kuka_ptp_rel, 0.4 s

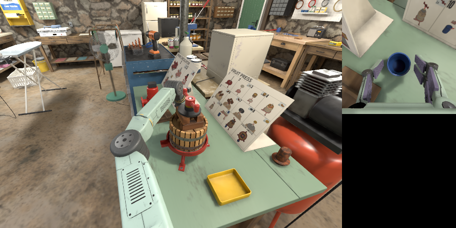R joints -52 85 77 58 93 64 14, 967 223 59, 55 -18 -82, -31 -95 0, 76. Torso joints 597. Base. Camera 238 33 563, 75 31 -58, 38 -92 0

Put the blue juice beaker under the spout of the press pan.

PTP_REL {A1 0.48, A2 -1.23, A3 0.60, A4 -0.84, A5 0.45, A6 -1.34, A7 0.74}
GRIP(30.2)
